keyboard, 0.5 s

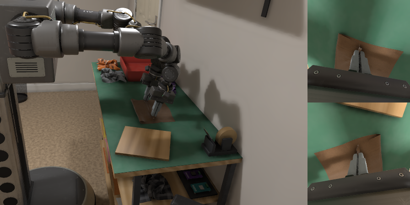R 51 579 1064, -27 96 -4, -93 -28 -24, 2. L 11 579 1226, -26 96 -9, 93 27 23, 3. Base. Camera 608, 4 44 90, 100 -8 0

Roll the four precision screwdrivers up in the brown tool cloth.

R> f6 w8 x2 L> d4 f7 s6 z2
